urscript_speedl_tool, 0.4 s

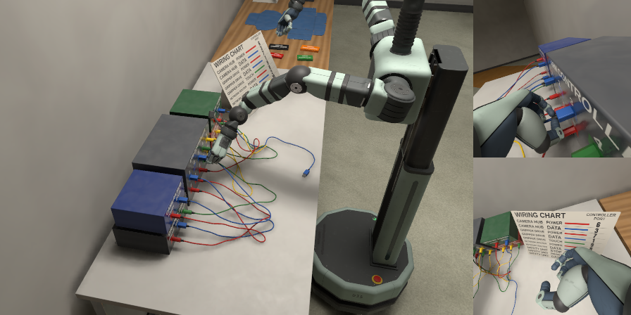R 195 711 1652, -10 53 -84, -55 68 49, 14, tips 14 20 91, 14 58 91, 6 36 62, -8 34 55. L -119 965 1123, -56 83 8, 9 -3 100, 0, tips 14 -30 89, 16 -48 90, 6 -37 56, -8 -35 51. Base. Camera 1867, -1 65 76, 100 1 0

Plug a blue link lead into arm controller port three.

speedl(in_tool([0.000, -0.001, 0.000, 0.00, 0.00, 0.00]), a=5) # right
rq_move(209) # right
set_thumb([0.000, 0.000, 0.000]) # right
set_index([0.000, 0.000, 0.000]) # right
set_middle([0.000, 0.000, 0.000]) # right
set_ring([0.000, 0.000, 0.000]) # right
speedl(in_tool([0.000, 0.000, 0.000, 0.00, 0.00, 0.00]), a=5) # left
rq_move(203) # left
set_thumb([0.000, 0.007, 0.001]) # left
set_index([0.001, -0.004, 0.001]) # left
set_middle([-0.002, 0.001, 0.004]) # left
set_ring([0.000, 0.002, 0.004]) # left
set_base([0.000, 0.000, 0.002])
